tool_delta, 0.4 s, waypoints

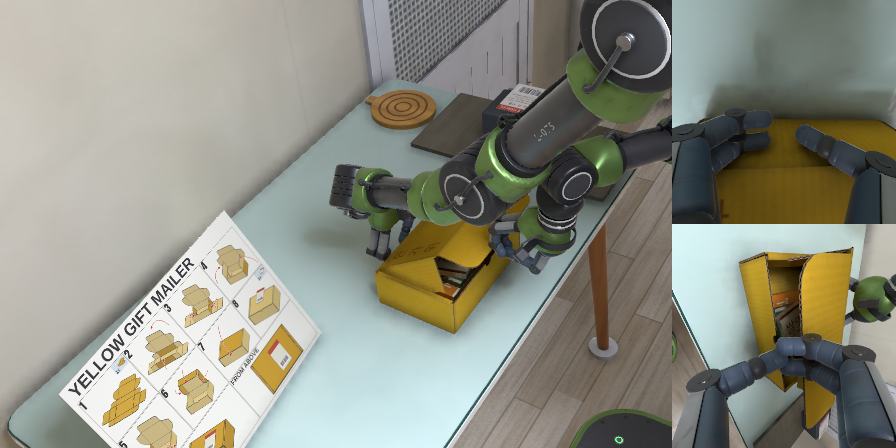R 150 964 1002, -54 73 42, -58 -69 44, 0, tips 0 -5 128, 12 2 128, -12 2 129. L -31 1066 1144, 8 100 5, 62 -9 78, 21, tips 0 19 129, 12 -19 131, -12 -19 131. Base. Camera 1114, -9 65 76, 99 14 0

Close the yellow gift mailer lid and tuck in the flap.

R500497521495500500500t500500499i500502502m500501501 L496500503500500498499t500500500i500500500m500503499 B500500500
